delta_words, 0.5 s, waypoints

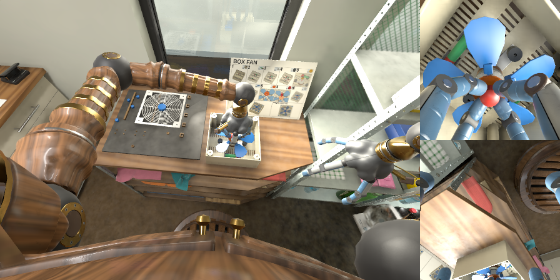R 447 608 222, -14 99 10, -98 -12 -16, 195, tips 0 -110 179, 109 0 179, 0 109 179, -109 0 179. L 116 736 444, 0 100 1, -99 0 14, 20, tips 0 19 177, 20 0 176, 0 -20 177, -20 0 177. Base. Head 6 60. Camera 820, 0 87 50, 100 0 0

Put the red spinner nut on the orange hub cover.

R right 0 tipaway 0t500500500i500500500m500500500r500500500 L down 3 cw 55 close 15t500483490i475500484m501526484r526498484 B500500500 E499500
